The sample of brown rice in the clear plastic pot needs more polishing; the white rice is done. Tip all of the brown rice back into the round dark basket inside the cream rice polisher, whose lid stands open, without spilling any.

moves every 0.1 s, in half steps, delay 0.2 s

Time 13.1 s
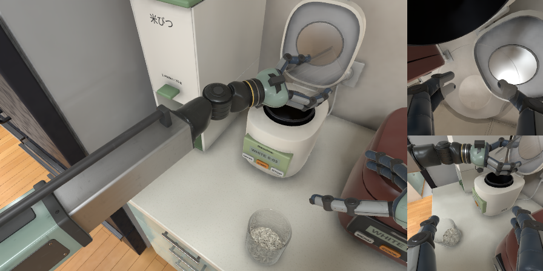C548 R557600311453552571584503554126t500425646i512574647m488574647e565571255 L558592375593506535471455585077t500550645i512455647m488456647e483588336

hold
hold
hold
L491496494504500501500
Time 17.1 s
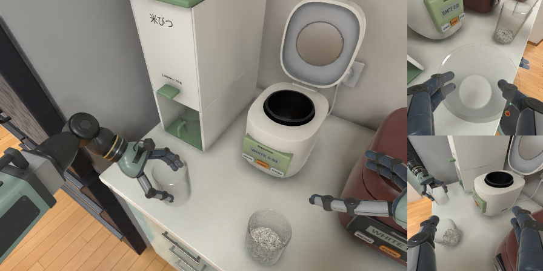C548 R557600311453552571584503554126t500425646i512574647m488574647e565571255 L471641339570571491488500401077t500550645i512455647m488456647e419595321

hold
L500502500
hold
hold
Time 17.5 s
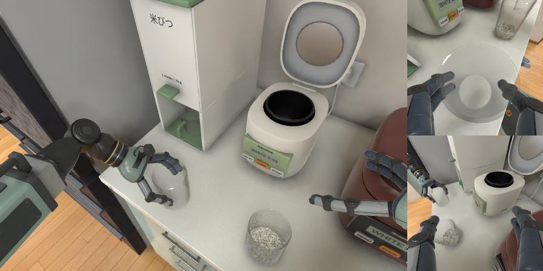C548 R557600311453552571584503554126t500425646i512574647m488574647e565571255 L471643339570571491488500401077t500550645i512455647m488456647e419597321

Lt500491500i500508500m500508500
L497496500t500501500i500501500m500501500
Lt500502500i500498500m500498500
L496494501t500504500i500496500m500496500
L493490501t500509500i500489500m500487500
L487482501t500522499i500478500m500476500
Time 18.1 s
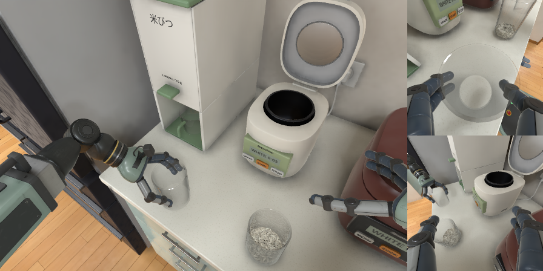C548 R557600311453552571584503554126t500425646i512574647m488574647e565571255 L470643339570571491488500401081t500552645i512453647m488455647e419597321

L479468501t500518500i500479500m500478500
L466454503t500511501i500487500m500487500
L453434504t500504500i500492499m500493499
L443418506t500503500
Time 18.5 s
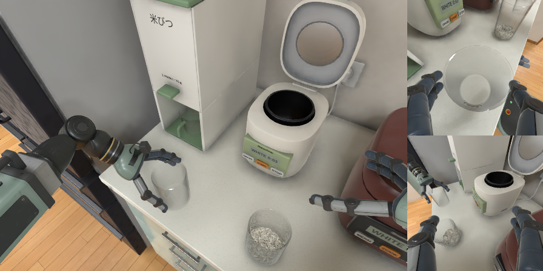C548 R557600311453552571584503554126t500425646i512574647m488574647e565571255 L468639339570571491488500401126t500573645i512430647m488430647e417594321

L439404507t500501500
L438396509
L442396507m500499500
L451404504
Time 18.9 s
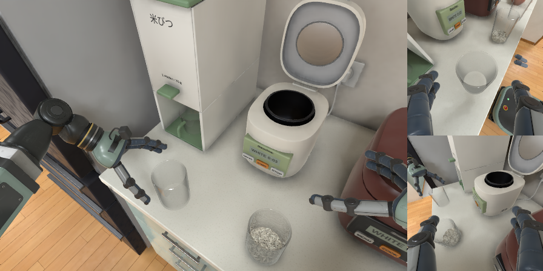C548 R557600311453552571584503554126t500425646i512574647m488574647e565571255 L458625340570571492488500401126t500575646i512426646m488427646e410583321

L463424503
L476446504
L487468501
hold
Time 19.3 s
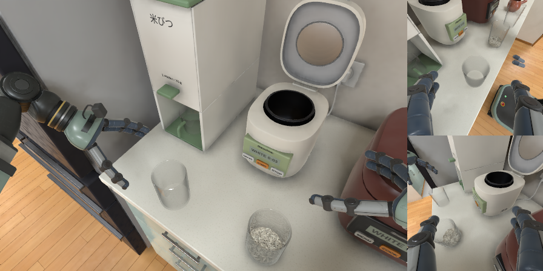C548 R557600311453552571584503554126t500425646i512574647m488574647e565571255 L452613341570571492488500401126t500575646i512426646m488426646e405575322

hold
L500498500
hold
hold
